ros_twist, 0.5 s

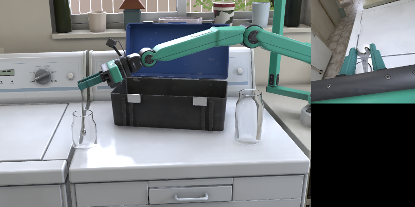R 702 -503 197, 77 -55 -33, -60 -80 -5, 29. Camera 1419 468 551, -69 -64 -33, -67 74 -2

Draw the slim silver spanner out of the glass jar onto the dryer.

twist: {linear: {x: -0.002, y: 0.000, z: 0.140}, angular: {x: -0.03, y: -0.03, z: 0.00}}
gripper: {position: 0.001}
